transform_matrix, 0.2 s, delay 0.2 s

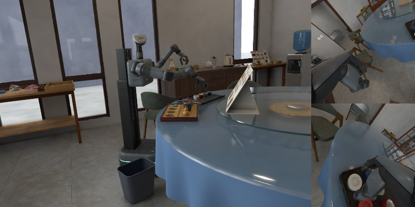R 607 115 822, -1 0 -100, 99 13 -1, 66, tips 17 6 124, 27 88 125, 6 88 125, -13 40 66. L 375 554 1046, -1 0 -100, -99 -11 1, 22, tips 17 -28 123, 25 -66 125, 6 -66 124, -13 -40 67. Base. Camera 820 -2041 1212, -29 93 -23, 96 29 -7
right matrix: -0.131 0.991 -0.006 0.607 0.991 0.131 -0.005 0.115 -0.004 -0.006 -1.000 0.822; gripper: 0.066; thumb: 0.017 0.006 0.124; index: 0.027 0.088 0.125; middle: 0.006 0.088 0.125; ring: -0.013 0.040 0.066
left matrix: 0.113 -0.994 -0.006 0.375 -0.994 -0.113 0.000 0.554 -0.001 0.006 -1.000 1.046; gripper: 0.022; thumb: 0.017 -0.028 0.123; index: 0.025 -0.066 0.125; middle: 0.006 -0.066 0.124; ring: -0.013 -0.040 0.067
base: 0.000 0.000 0.000

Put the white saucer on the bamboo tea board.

right matrix: -0.123 0.992 0.001 0.611 0.992 0.123 -0.002 0.123 -0.002 0.000 -1.000 0.810; ring: -0.013 0.040 0.067
left matrix: 0.113 -0.994 -0.006 0.375 -0.994 -0.113 -0.001 0.554 0.000 0.006 -1.000 1.046; middle: 0.006 -0.067 0.124
